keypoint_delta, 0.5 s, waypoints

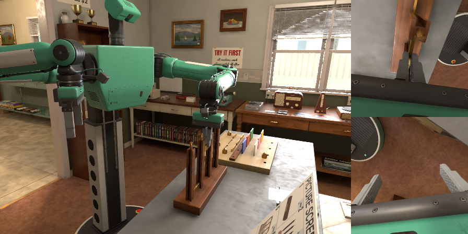R -289 207 671, 0 100 0, 20 0 -98, 110. L 125 334 885, -1 100 0, -89 -1 45, 5. Base. Camera 527, 0 25 97, 100 -1 0

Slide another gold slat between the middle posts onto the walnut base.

R500500500 L500558500505501501496501505 B500500500
